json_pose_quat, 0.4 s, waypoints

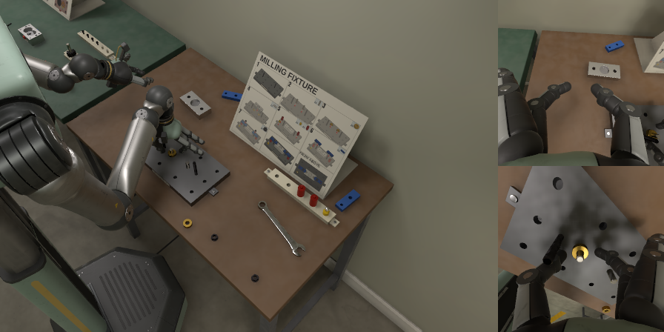R 413 60 45, 1 0 -100, 84 -55 1, 44, tips 0 -32 145, 23 99 132, 0 29 147, -23 99 132. L 450 289 174, 76 14 -64, 18 -98 -1, 30, tips 0 25 145, 23 -100 131, 0 -23 147, -23 -100 131. Base. Camera 138 -819 1158, 33 49 -81, 83 -55 0
{"right": {"position": [0.413, 0.060, 0.045], "rotation": [0.003, 0.880, 0.476, 0.002], "gripper": 0.044, "thumb": [0.000, -0.032, 0.145], "index": [0.023, 0.099, 0.132], "middle": [0.000, 0.029, 0.147], "ring": [-0.023, 0.099, 0.132]}, "left": {"position": [0.450, 0.289, 0.174], "rotation": [0.042, -0.901, -0.080, -0.423], "gripper": 0.030, "thumb": [0.000, 0.025, 0.145], "index": [0.023, -0.100, 0.131], "middle": [0.000, -0.023, 0.147], "ring": [-0.023, -0.100, 0.131]}, "base": [0.000, 0.000, 0.000]}

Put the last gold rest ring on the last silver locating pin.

{"right": {"position": [0.404, 0.031, 0.097], "rotation": [-0.015, 0.902, 0.421, 0.092], "gripper": 0.030, "thumb": [0.000, -0.023, 0.144], "index": [0.023, 0.103, 0.129], "middle": [0.000, 0.019, 0.145], "ring": [-0.023, 0.103, 0.129]}, "left": {"index": [0.023, -0.104, 0.128], "middle": [0.000, -0.023, 0.146], "ring": [-0.023, -0.104, 0.128]}}
